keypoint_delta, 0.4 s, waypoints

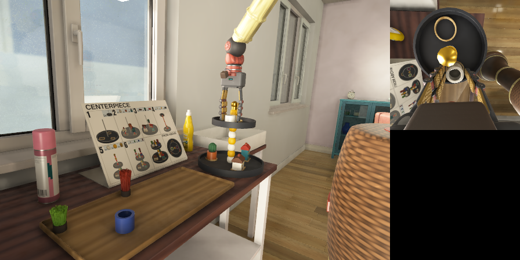R 156 123 993, 0 100 0, 84 0 -54, 55. Base. Camera 361, 1 19 98, 100 -4 0

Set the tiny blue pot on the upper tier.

R501450501498500498498500498 B500500500
